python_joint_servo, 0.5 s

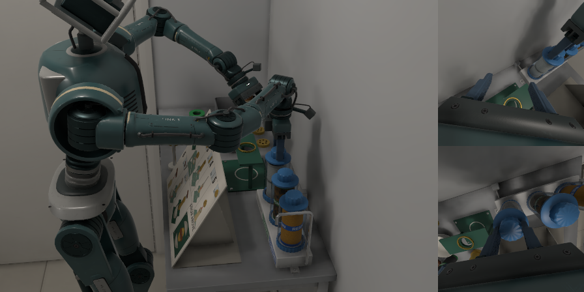R joints 83 1 -86 59 82 -90 -122, 539 23 211, 0 -1 -100, -1 -100 1, 43. L joints 90 67 -106 112 -103 29 10, 520 214 231, 55 -48 -69, -65 -76 0, 77. Torso joints 484. Base. Camera 267 -1341 1070, 6 85 -52, 100 -8 -1
right.servo_j([1.454, 0.024, -1.508, 1.021, 1.435, -1.566, -2.132])
right.gripper.move(0.043)
left.servo_j([1.568, 1.163, -1.848, 1.946, -1.797, 0.506, 0.166])
left.gripper.move(0.077)
torso.move(0.484)
base.move(0.000, 0.000, 0.000)

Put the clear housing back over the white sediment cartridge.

right.servo_j([1.453, 0.019, -1.516, 1.012, 1.434, -1.565, -2.031])
right.gripper.move(0.032)
left.servo_j([1.566, 1.161, -1.848, 1.940, -1.789, 0.504, 0.157])
